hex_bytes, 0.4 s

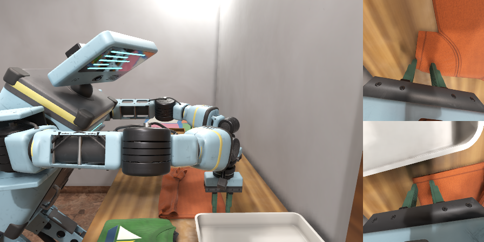R 134 441 690, 0 100 0, -100 0 -3, 31. L 198 441 958, 0 100 0, -88 0 47, 34. Base. Camera 455, 0 22 98, 100 -2 0

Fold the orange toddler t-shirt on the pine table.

7F5819802800800800CAA80281B7FE7FE7E87FFC40800800800
